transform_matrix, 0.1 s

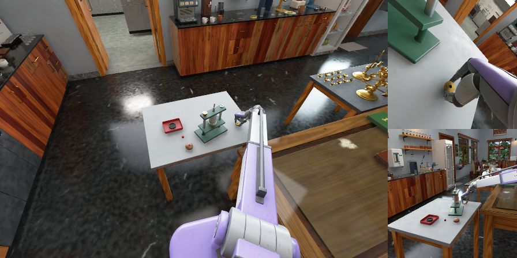R 785 -353 17, 0 0 -100, 93 38 0, 8, tips 15 26 122, 16 64 122, 7 34 82, -8 30 74, -17 31 65. Base. Head -12 49. Camera 33 153 920, 64 -14 -76, -21 -98 0
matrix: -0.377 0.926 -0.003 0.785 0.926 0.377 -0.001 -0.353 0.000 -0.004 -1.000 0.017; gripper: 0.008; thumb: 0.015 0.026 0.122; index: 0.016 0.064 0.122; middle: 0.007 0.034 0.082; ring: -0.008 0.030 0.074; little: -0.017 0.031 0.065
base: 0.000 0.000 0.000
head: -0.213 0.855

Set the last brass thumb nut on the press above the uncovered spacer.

matrix: -0.377 0.926 -0.004 0.785 0.926 0.377 -0.001 -0.353 0.000 -0.004 -1.000 0.021; gripper: 0.000; thumb: 0.016 0.040 0.118; index: 0.017 0.051 0.120; middle: 0.007 0.033 0.078; ring: -0.008 0.029 0.070; little: -0.016 0.030 0.061
